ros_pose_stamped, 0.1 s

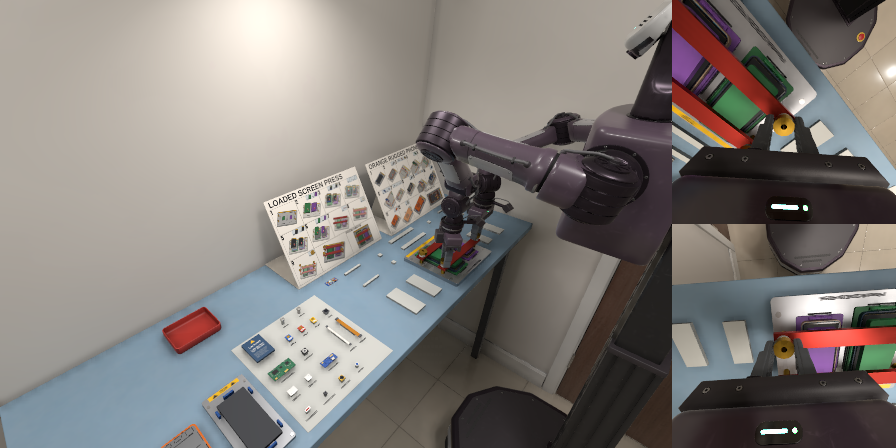R 409 -184 67, 0 0 -100, -1 100 0, 27. L 409 34 67, 0 0 -100, -66 75 0, 29. Base. Camera 3 959 774, 60 -61 -51, -72 -70 -1
right_pose: {position: {x: 0.4093, y: -0.1844, z: 0.0668}, orientation: {x: -0.007, y: 1.000, z: 0.000, w: 0.000}}
right_gripper: {position: 0.0273}
left_pose: {position: {x: 0.4092, y: 0.0344, z: 0.0669}, orientation: {x: 0.354, y: -0.935, z: 0.000, w: 0.001}}
left_gripper: {position: 0.0289}
base: {forward: 0.0000, left: 0.0000, turn_left: 0.000}

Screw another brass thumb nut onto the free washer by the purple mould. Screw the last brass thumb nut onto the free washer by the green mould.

right_pose: {position: {x: 0.4096, y: -0.1847, z: 0.0659}, orientation: {x: 0.076, y: 0.997, z: 0.001, w: 0.000}}
right_gripper: {position: 0.0383}
left_pose: {position: {x: 0.4087, y: 0.0347, z: 0.0663}, orientation: {x: 0.276, y: -0.961, z: -0.001, w: 0.002}}
left_gripper: {position: 0.0439}
base: {forward: 0.0002, left: 0.0003, turn_left: 0.000}
